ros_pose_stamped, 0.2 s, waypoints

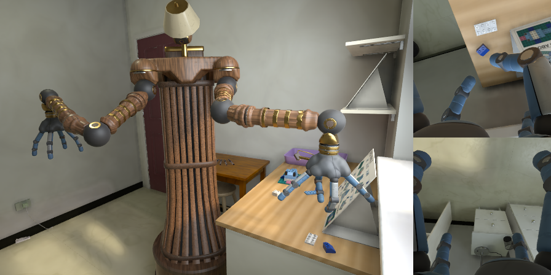R 230 -701 286, 0 0 -100, 98 17 0, 195, tips 0 -110 179, 109 0 179, 0 109 179, -109 0 179. L 790 447 174, -2 0 -100, -98 20 2, 43, tips 0 31 178, 146 0 157, 0 -31 179, -146 0 158. Base. Camera 1487 -11 566, -98 8 -20, 9 100 -4
right_pose: {position: {x: 0.2304, y: -0.7010, z: 0.2862}, orientation: {x: -0.643, y: -0.766, z: 0.000, w: 0.000}}
right_gripper: {position: 0.1954}
right_thumb: {thumb_x: 0.0000, thumb_y: -0.1096, thumb_z: 0.1789}
right_index: {index_x: 0.1094, index_y: 0.0000, index_z: 0.1790}
right_middle: {middle_x: 0.0000, middle_y: 0.1094, middle_z: 0.1790}
right_ring: {ring_x: -0.1094, ring_y: 0.0000, ring_z: 0.1790}
left_pose: {position: {x: 0.7898, y: 0.4467, z: 0.1739}, orientation: {x: 0.631, y: -0.776, z: -0.007, w: 0.008}}
left_gripper: {position: 0.0430}
left_thumb: {thumb_x: 0.0000, thumb_y: 0.0312, thumb_z: 0.1784}
left_index: {index_x: 0.1457, index_y: 0.0000, index_z: 0.1574}
left_middle: {middle_x: -0.0003, middle_y: -0.0314, middle_z: 0.1785}
left_ring: {ring_x: -0.1458, ring_y: 0.0000, ring_z: 0.1577}
base: {forward: 0.0000, left: 0.0000, turn_left: 0.000}

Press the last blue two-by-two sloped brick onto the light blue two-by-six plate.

right_pose: {position: {x: 0.2300, y: -0.7014, z: 0.2859}, orientation: {x: -0.643, y: -0.766, z: 0.000, w: 0.000}}
left_pose: {position: {x: 0.8030, y: 0.4586, z: 0.1230}, orientation: {x: 0.628, y: -0.778, z: -0.001, w: 0.000}}
left_gripper: {position: 0.0427}
left_thumb: {thumb_x: 0.0000, thumb_y: 0.0313, thumb_z: 0.1784}
left_index: {index_x: 0.1454, index_y: 0.0000, index_z: 0.1577}
left_middle: {middle_x: -0.0004, middle_y: -0.0315, middle_z: 0.1785}
left_ring: {ring_x: -0.1454, ring_y: 0.0000, ring_z: 0.1581}
base: {forward: 0.0001, left: -0.0001, turn_left: 0.000}
